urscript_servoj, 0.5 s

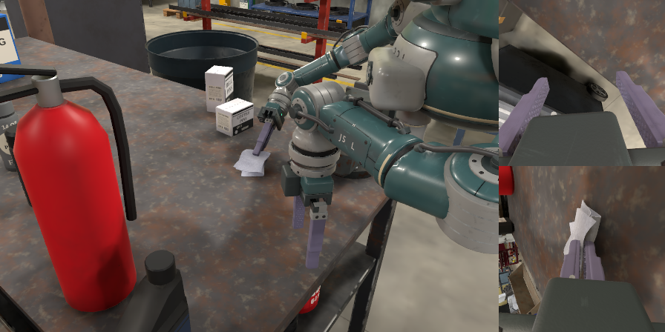R joints 0 62 -23 64 137 -57 -17, 324 -322 912, 47 67 -57, -33 -47 -82, 4. L joints 72 39 -78 110 77 -94 69, 317 135 1011, 0 0 -100, 0 -100 0, 80. Torso joints 667. Camera 467 591 1440, -11 -84 -53, -99 13 1
servoj([-0.0005, 1.0778, -0.4057, 1.1247, 2.3965, -0.9925, -0.3047]) # right
rq_move(242) # right
servoj([1.2481, 0.6860, -1.3683, 1.9163, 1.3356, -1.6481, 1.1960]) # left
rq_move(0) # left
set_torso([0.667])

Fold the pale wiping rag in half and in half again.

servoj([0.0014, 1.0568, -0.3910, 1.0226, 2.4048, -1.0648, -0.3715]) # right
rq_move(235) # right
